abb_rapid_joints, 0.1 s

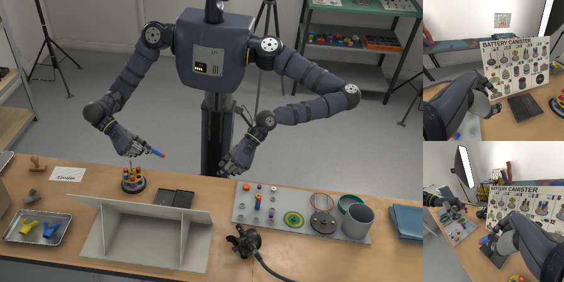R joints 28 28 -12 102 85 -78 14, 503 -104 228, -34 70 -62, 86 50 9, 4, tips 15 33 124, 16 60 126, 7 45 63, -10 43 56, -22 42 51. L joints 63 69 -78 128 40 -40 95, 497 157 204, 11 -61 -79, -99 -11 -6, 16, tips 15 -25 124, 16 -68 125, 7 -43 74, -10 -40 66, -22 -39 60. Torso joints 830. Base. Camera 1375 335 1112, -73 -18 -66, -26 96 3
T_ROB_R: MoveAbsJ [27.8,28.3,-12.1,101.8,85.3,-78.2,14.4], vmax, fine, tool0;
T_ROB_R: g_MoveTo 4.0;
T_ROB_R: Set_thumb [15.4,33.4,124.2];
T_ROB_R: Set_index [15.8,60.2,125.5];
T_ROB_R: Set_middle [6.9,44.7,62.8];
T_ROB_R: Set_ring [-10.5,43.2,55.9];
T_ROB_R: Set_little [-22.0,41.9,51.1];
T_ROB_L: MoveAbsJ [63.4,69.5,-78.4,128.1,39.7,-40.1,94.8], vmax, fine, tool0;
T_ROB_L: g_MoveTo 15.6;
T_ROB_L: Set_thumb [15.2,-24.9,124.1];
T_ROB_L: Set_index [15.5,-67.9,125.3];
T_ROB_L: Set_middle [6.7,-42.9,73.6];
T_ROB_L: Set_ring [-9.7,-40.5,66.0];
T_ROB_L: Set_little [-21.5,-39.0,59.6];
Set_torso [829.9];
Set_base [0.0,0.0,0.0];

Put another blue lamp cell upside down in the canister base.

T_ROB_R: MoveAbsJ [28.2,30.3,-14.3,103.6,81.9,-79.0,10.2], vmax, fine, tool0;
T_ROB_R: g_MoveTo 0.0;
T_ROB_R: Set_thumb [17.7,49.6,119.1];
T_ROB_R: Set_index [18.5,43.2,119.5];
T_ROB_R: Set_middle [6.9,44.8,63.4];
T_ROB_R: Set_ring [-10.7,43.5,55.5];
T_ROB_R: Set_little [-21.5,41.9,51.3];
T_ROB_L: MoveAbsJ [65.1,71.4,-80.8,127.5,43.3,-44.1,85.3], vmax, fine, tool0;
T_ROB_L: g_MoveTo 15.8;
T_ROB_L: Set_thumb [15.0,-25.0,124.1];
T_ROB_L: Set_index [15.4,-67.9,125.3];
T_ROB_L: Set_middle [6.6,-42.6,73.0];
T_ROB_L: Set_ring [-9.8,-40.6,65.6];
T_ROB_L: Set_little [-21.0,-39.4,59.1];
